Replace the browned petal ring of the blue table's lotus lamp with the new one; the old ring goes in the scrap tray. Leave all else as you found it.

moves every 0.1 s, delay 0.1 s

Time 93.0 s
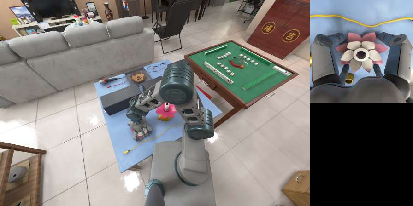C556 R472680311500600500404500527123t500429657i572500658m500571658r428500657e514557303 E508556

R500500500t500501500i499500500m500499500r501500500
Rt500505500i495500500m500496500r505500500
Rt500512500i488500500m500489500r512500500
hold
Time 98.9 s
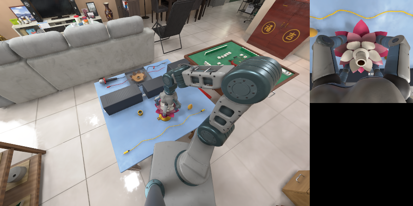C556 R517651342500600500404500527108t500436657i563500657m500563658r437500657e558547297 E508556

R500486500m500505500
R500475500i501500500m500501500r499500500
R500467500i499500500m500499500r501500500
R494465501500495500500m500498500
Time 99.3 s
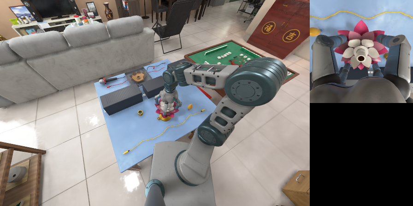C556 R517645342500600500404500527113t500435657i567500657m500567658r434500658e560546295 E508556

R482466502500487500500
R468474503500482499500i499500500
R456487504500480499500
R449497505500480500500t500501500
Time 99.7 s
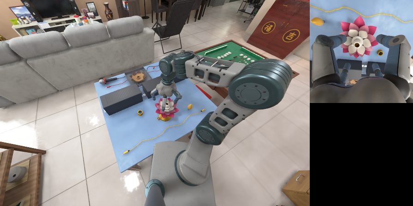C556 R510632343500600500401500512112t500434657i566500657m500565658r434500658e559546294 E508556

R447501505500480500500
R448506505500480500500
R450515504500480500500
R455525504500480501500e465512520
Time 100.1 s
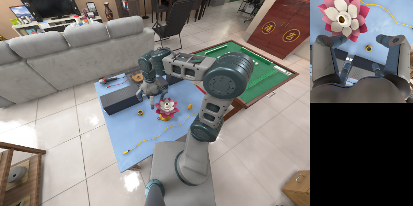C556 R488632345501600500402501482111t500435657i565500657m500565658r434500658e543548303 E508556

R463534503500481501500
R473542502500481501500
R479547502501480501500
R486550502501480501500
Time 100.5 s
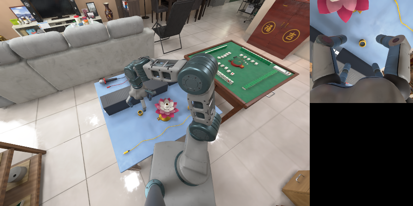C556 R471646345501600499411500455111t500435657i565500657m500565658r434500658e528554311 E508556

R493550501501480501500
R497545500500481501500
R500534500500481501500
R502520500501485501500
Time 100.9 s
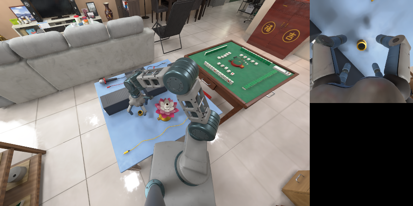C556 R467666346501600499428500430111t500435657i565500657m500565658r435500658e518561316 E508556

R501508500
R500502500500498500500
hold
hold
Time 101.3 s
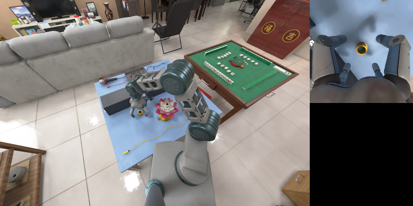C556 R467672346500600500439500421111t500435657i565500657m500565658r435500658e516563317 E508556

R501508499t500512500i488500500m500489500r512500500
R501516499
R501519500t500512500i488500500m500489500r512500500
R500516500t500512500i488500500m500488500r512500500
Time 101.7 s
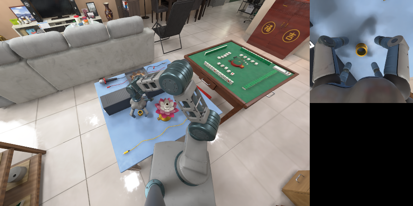C556 R467675346500600500439500421095t500444657i558500658m500558658r442500658e515564318 E508556

R500509499t500512500i488500500m500488500r512500500
Rt500512500i488500500m500488500r512500500
Rt500507500i488500500m500487500r512500500
Rt500505500i495500500m500494500r506500500
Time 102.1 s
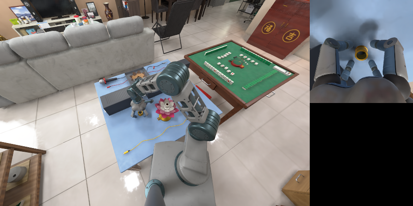C556 R467679346500600500439500421068t500458657i544500658m500545658r456500658e513566319 E508556

Rt500504500i495500500m500494500r505500500
Ri496500499m500495499r504500499
Rt500501500i498500500m500498500r502500500
Rt500512500i488500500m500488500r512500500
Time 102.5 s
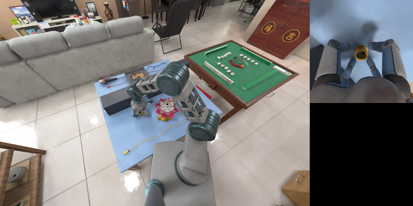C556 R467679346500600500439500421053t500464657i537500657m500537658r463500658e513566318 E508556

Rm500488500r512500500
Rt500512500i488500500m500487500r512500500
Rt500502499i496500498m500496498r504500498
Rt500507496i489500494m500487493r511500494
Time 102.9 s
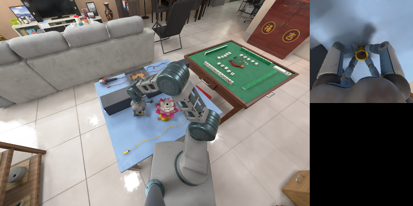C556 R467679346500600500439500421035t500474658i527500658m500528659r473500658e513566318 E508556

Rt500511494i484500491m500481490r517500491
Rt500509495i487500494m500485493r514500493
R500496500500499500500t500508496
R500485500500495500500
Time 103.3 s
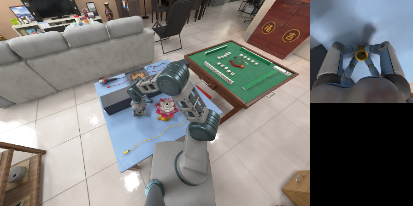C556 R467679346500600500439500421033t500475657i526500656m500527657r474500657e513566318 E508556

R501471500500491500500i488500495
R501458500500488500500
R502451500500487500500t500509496i486500494m500484492r515500493
R504449500500487500500t500511495i484500492m500482491r517500492
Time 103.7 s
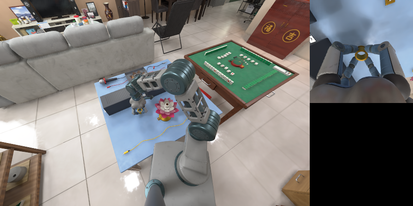C556 R468668346500600500448500414033t500474656i526500656m500527657r474500657e518561316 E508556

R508449499500487500500t500512495i482500491m500479490r519500491
R514450499500487500500m500479490
R521453499500487500500r520500491
R530459498500487499500
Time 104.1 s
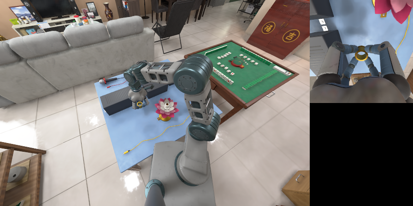C556 R471647345499600500466500406033t500475656i526500656m500526657r474500656e528554310 E508556

R538467497500486499500
R545477495499486500500
R550486495499487500500
R552493496500487499500
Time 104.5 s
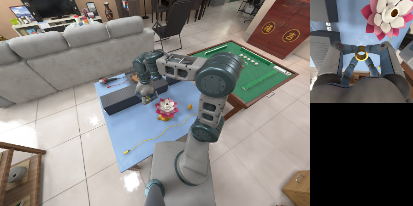C556 R486632344499600500485500401033t500475656i526500656m500526657r474500656e544549303 E508556

R551499495500487499500
R550503495499487499500
R545506496499487500500
R531511498500487500500
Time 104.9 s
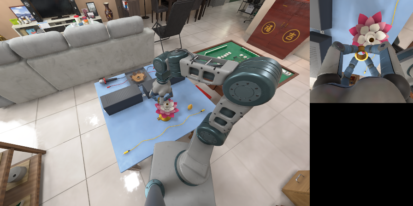C556 R508631343500600500505500400033t500475656i526500656m500526657r474500656e559546295 E508556

R516513499500488499500
R505508500
Ri483500492m499480490r519500491
Rt500507497i489500495m499486493r513500494
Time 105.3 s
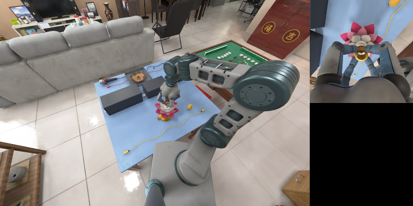C556 R517635342500600500520500402033t500475656i526500656m500526657r474500656e563546292 E508556

hold
R499501500m499486494
R499506500t500508497m499486494
R499511500
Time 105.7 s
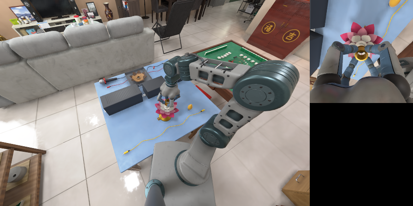C556 R517636342500600500520500402033t500474656i526500656m500527657r474500656e563546292 E508556

R500513500
R500513500
R501513500
R500512500500506500500
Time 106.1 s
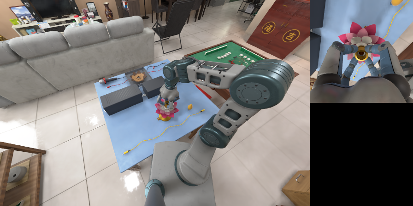C556 R517641342500600500520500402033t500474656i526500656m500527657r474500656e562547294 E508556

R500507500500527500500
R500502500500546500500i488499495m499485494
R500502500501555500500t500510496i485499494m499483492r516499493
R500502500500557500500t500511495i483499492m499480491r518499492
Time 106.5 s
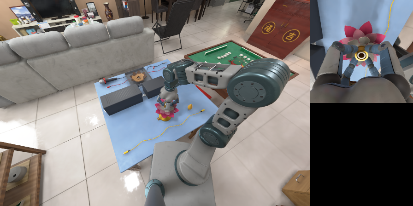C556 R517644342500600500485500401033t500474656i526500656m500527657r474500656e561547295 E508556

R500501500500557500500t500512495i482499492m499479490r519499491
R500501501500556500500i482499492m499479490r519499491
R499501501500556500500i482499492m499479490r519499491
R499501501500556500500i482499492m499479490r519499491e502501502
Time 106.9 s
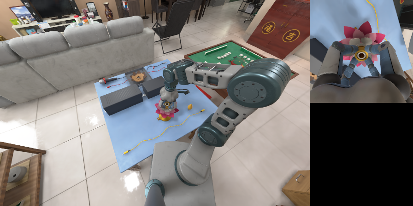C556 R517644342500600500417500444033t500475656i526500656m500526656r474500656e560546295 E508556

R499501501500556500500
R500501500500557500500
R499501501500557500500
R500501501500556500500
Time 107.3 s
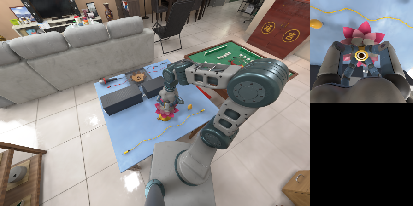C556 R517644342500600500403500523033t500475656i526500656m500526656r474500656e561547295 E508556

R500501501500556500500
R499501501500556500500
R500501501501556500500
R500501501501556500500
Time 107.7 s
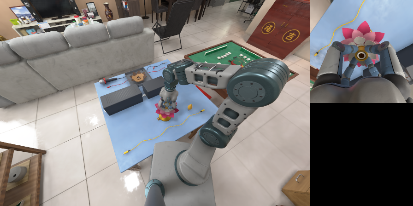C556 R517644342500600500450501587033t500474656i526500656m500526656r474500656e560547295 E508556

R500501501500556500500
R500501501500557501500
R500501501500557500500
R500501501500556500500
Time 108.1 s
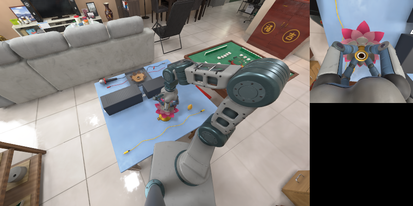C556 R517644342500600500530500595033t500475656i526500656m500526656r474500656e560546295 E508556

R500501501500556500500
R500501501500556500500
R500501501500556500500
R500501501500556500500
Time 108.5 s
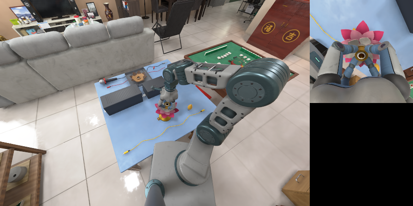C556 R517644342500600500590500543033t500475656i526500656m500526656r474500656e560546295 E508556

R500501501500557500500e501501501
R500501501500550500500
R500501501500529500500i482499492m499479490r519499491
Ri482499492m499479490r519499491
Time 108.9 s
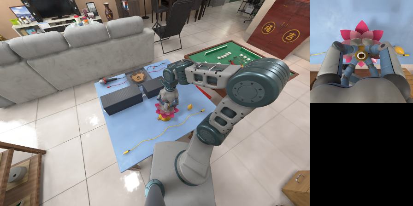C556 R517644342500600500594500466033t500475656i526500656m500526656r474500656e560546295 E508556

Ri482499492m499479490r519499491
Ri482499492m499479490r519499491
R500501500500500500500t500508497i488499495m499486494r513499495
R500501500500502500500t500502499i497500499m500497499r503500499
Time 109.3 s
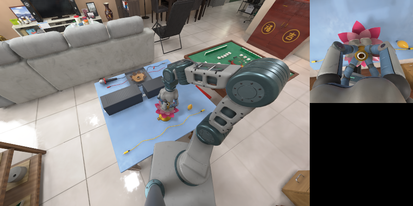C556 R517644342500600500591500458033t500475656i526500656m500526656r474500656e560546295 E508556

R500501501500503500500t500498500i502500500m500502500r498500500
Rt500496500i504500500m500503500r497500500
R500501500500494500500t500494500i506500500m500505500r495500500
R500500500500472500500t500494500i506500500m500506500r494500500
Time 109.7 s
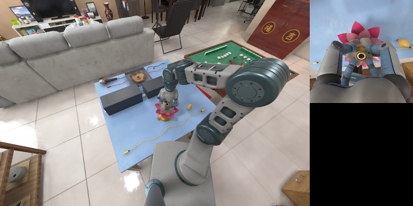C556 R517645342500600500590500456039t500471656i529500656m500529657r471500657e560546295 E508556

R500498499500453500500t500495501i505500501
R500498499500445500500m500503501r497500501
R500499500500443500500
R500499500500443500500
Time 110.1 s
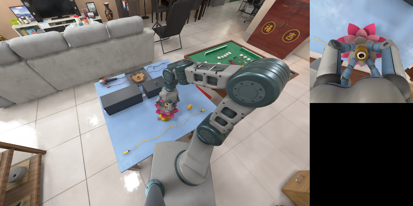C556 R517644342500600500598500521050t500466657i534500657m500535657r466500657e560546295 E508556

R500498500500444500500
R500499500500444500500
R500500500500443500500
R499500500500443500500
